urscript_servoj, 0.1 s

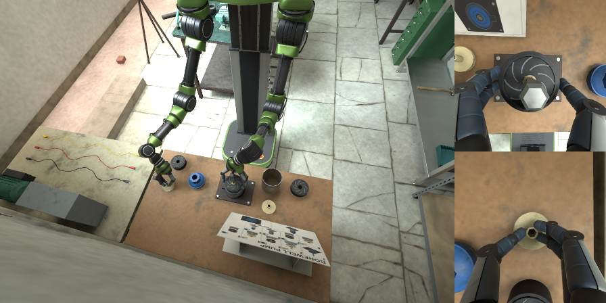R joints 17 34 58 45 -87 62, 728 -324 856, 40 1 -92, 3 -100 0, 13, tips 0 -15 146, 12 14 146, -12 16 147. L joints -9 21 91 38 -84 91, 672 60 935, 44 -3 -90, -7 -100 0, 89, tips 0 53 145, 12 -53 146, -12 -54 146. Torso joints 636. Base. Camera 1019 224 1961, -44 -21 -87, -24 96 -10
servoj([0.3049, 0.5928, 1.0143, 0.7878, -1.5133, 1.0785]) # right
rq_move(230) # right
set_thumb([0.000, -0.015, 0.146]) # right
set_index([0.012, 0.014, 0.146]) # right
set_middle([-0.012, 0.016, 0.147]) # right
servoj([-0.1653, 0.3696, 1.5921, 0.6574, -1.4628, 1.5897]) # left
rq_move(75) # left
set_thumb([0.000, 0.053, 0.145]) # left
set_index([0.012, -0.053, 0.146]) # left
set_middle([-0.012, -0.054, 0.146]) # left
set_torso([0.636])
set_base([0.000, 0.000, 0.0000])

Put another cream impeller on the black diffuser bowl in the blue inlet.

set_thumb([0.000, -0.016, 0.145]) # right
set_index([0.012, 0.011, 0.146]) # right
set_middle([-0.012, 0.017, 0.146]) # right
servoj([-0.1631, 0.3713, 1.5905, 0.6601, -1.4666, 1.5852]) # left
rq_move(45) # left
set_thumb([0.000, 0.063, 0.145]) # left
set_index([0.012, -0.062, 0.146]) # left
set_middle([-0.012, -0.063, 0.146]) # left
set_base([0.000, 0.000, -0.0004])
